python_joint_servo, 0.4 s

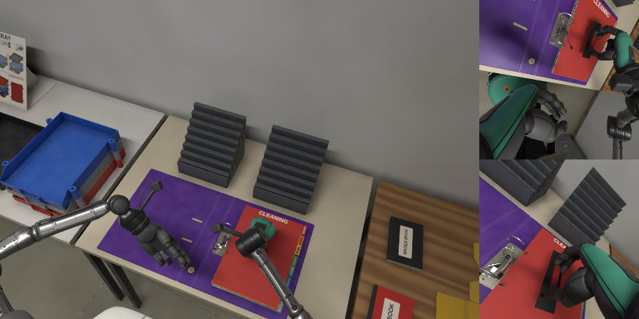R joints 64 18 -57 91 24 -86 52, 595 -20 84, -1 -1 -100, 100 2 -1, 33, tips 15 27 124, 25 80 126, 6 69 124, -10 40 59, -20 37 55. L joints 103 74 -98 113 138 -65 82, 406 120 214, -41 -91 -7, -29 6 95, 7, tips 14 -35 124, 24 -58 126, 6 -58 125, -10 -40 66, -21 -39 60. Torso joints 202. Base. Camera 85 -143 1137, 59 21 -78, 37 -93 2
right.servo_j([1.111, 0.320, -0.994, 1.591, 0.424, -1.496, 0.916])
right.gripper.move(0.033)
right.move_thumb(0.015, 0.027, 0.124)
right.move_index(0.025, 0.080, 0.126)
right.move_middle(0.006, 0.069, 0.124)
right.move_ring(-0.010, 0.040, 0.059)
right.move_little(-0.020, 0.037, 0.055)
left.servo_j([1.791, 1.285, -1.717, 1.972, 2.401, -1.126, 1.431])
left.gripper.move(0.007)
left.move_thumb(0.014, -0.035, 0.124)
left.move_index(0.024, -0.058, 0.126)
left.move_middle(0.006, -0.058, 0.125)
left.move_ring(-0.010, -0.040, 0.066)
left.move_little(-0.021, -0.039, 0.060)
torso.move(0.202)
base.move(0.000, 0.000, 0.000)

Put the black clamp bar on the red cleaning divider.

right.servo_j([1.133, 0.222, -1.049, 1.493, 0.377, -1.479, 0.980])
right.gripper.move(0.018)
right.move_thumb(0.017, 0.041, 0.119)
right.move_index(0.023, 0.069, 0.124)
right.move_middle(0.007, 0.069, 0.124)
right.move_ring(-0.010, 0.041, 0.059)
right.move_little(-0.020, 0.036, 0.056)
left.servo_j([1.793, 1.286, -1.716, 1.974, 2.402, -1.127, 1.433])
left.move_thumb(0.015, -0.036, 0.124)
left.move_little(-0.021, -0.039, 0.059)
